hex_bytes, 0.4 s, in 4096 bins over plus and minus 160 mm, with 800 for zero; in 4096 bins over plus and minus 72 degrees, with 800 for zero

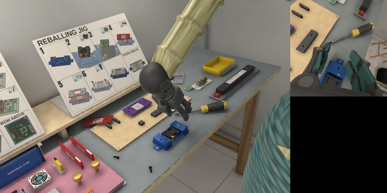R 73 501 694, 32 83 46, 84 -2 -54, 51. Camera 570, -5 53 85, 100 9 0

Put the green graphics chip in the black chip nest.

A917939868EC803679936
